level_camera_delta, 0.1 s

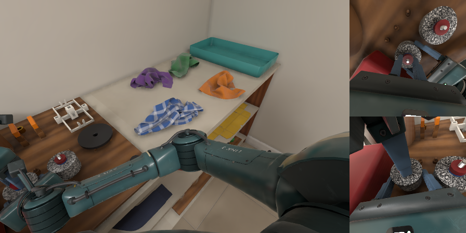R -383 432 196, -76 52 41, 47 0 88, 73. L -394 391 201, 0 100 1, 98 0 -22, 27. Base. Camera 1327, 0 66 75, 100 0 0

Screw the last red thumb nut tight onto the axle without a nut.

R500500500500500500490 L500500500500500500515
